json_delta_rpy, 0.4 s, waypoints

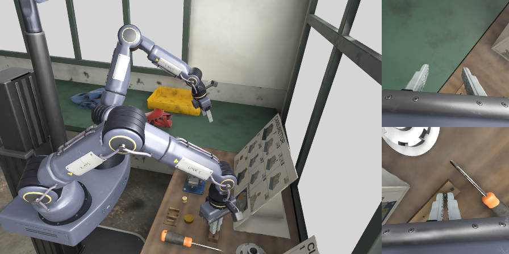R 563 -95 37, 0 0 -100, -68 -73 0, 7. L 447 455 159, 32 21 -93, 55 -84 0, 63. Base. Camera 564 -691 757, -14 85 -50, 98 20 5

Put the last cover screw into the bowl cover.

{"right": {"position": {"x": -3.5, "y": 3.0, "z": 30.6}, "rotation": {"roll": 0.0, "pitch": 0.0, "yaw": 0.7}, "grip": 0.00}, "left": {"position": {"x": 0.1, "y": 0.0, "z": 0.0}}}
